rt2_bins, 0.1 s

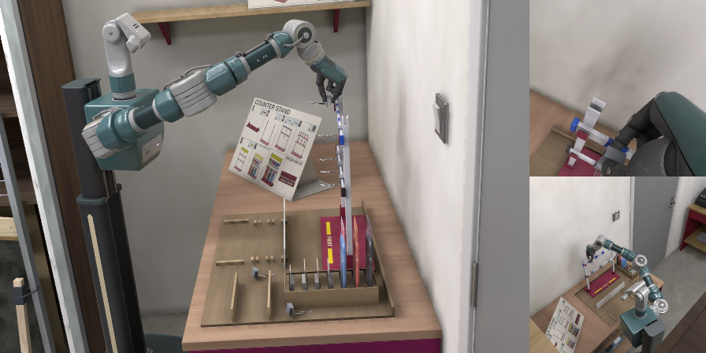R 669 55 418, -21 21 -96, 95 27 -15, 1, tips 15 36 124, 16 59 125, 6 46 62, -10 43 56, -22 42 51. Base. Camera 1058 -1730 903, -30 88 -36, 95 29 -8

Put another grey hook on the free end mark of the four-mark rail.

0 128 127 128 128 128 129 255 128 128 128 128 128 128 128 128 128 128 128 128 128 128 128 128 128 128
